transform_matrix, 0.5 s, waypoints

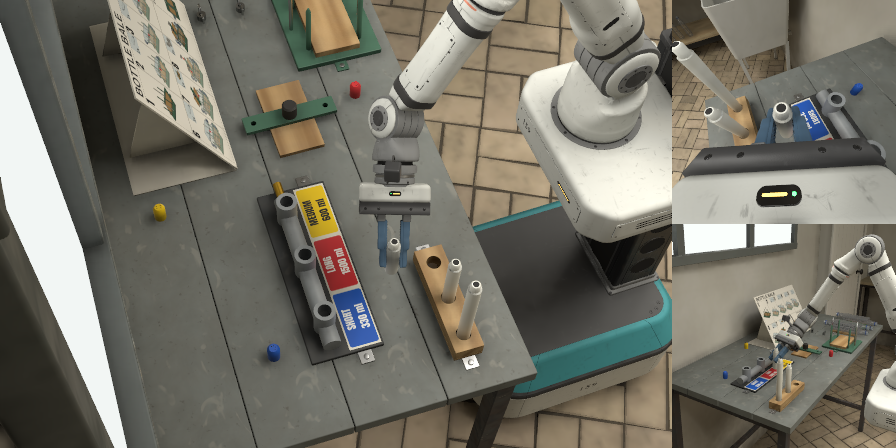R 542 205 132, 28 75 -60, 94 -35 -1, 21. Base. Camera 937 976 1617, -19 -49 -85, -94 34 1
matrix: 0.219 0.936 0.275 0.542 0.563 -0.351 0.748 0.205 0.797 -0.009 -0.604 0.132; gripper: 0.021
base: 0.000 0.000 0.000

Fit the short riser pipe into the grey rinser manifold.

matrix: 0.221 0.933 0.284 0.562 0.555 -0.360 0.750 0.208 0.802 -0.008 -0.597 0.136; gripper: 0.000
